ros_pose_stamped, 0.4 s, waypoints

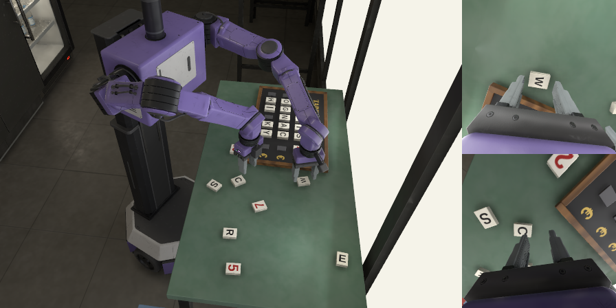R 446 -46 882, 0 0 -100, 21 98 0, 41. L 625 40 856, 0 0 -100, -74 -67 0, 58. Base. Camera 896 -861 1896, -37 59 -72, 84 54 1
right_pose: {position: {x: 0.4464, y: -0.0463, z: 0.8818}, orientation: {x: -0.104, y: -0.995, z: -0.002, w: 0.000}}
right_gripper: {position: 0.0410}
left_pose: {position: {x: 0.6246, y: 0.0404, z: 0.8563}, orientation: {x: -0.915, y: 0.404, z: 0.000, w: 0.001}}
left_gripper: {position: 0.0580}
base: {forward: 0.0000, left: 0.0000, turn_left: 0.000}

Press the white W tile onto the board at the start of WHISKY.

right_pose: {position: {x: 0.4466, y: -0.0463, z: 0.8817}, orientation: {x: -0.097, y: -0.995, z: 0.002, w: 0.001}}
left_pose: {position: {x: 0.6251, y: 0.0409, z: 0.8365}, orientation: {x: -0.915, y: 0.404, z: 0.000, w: 0.001}}
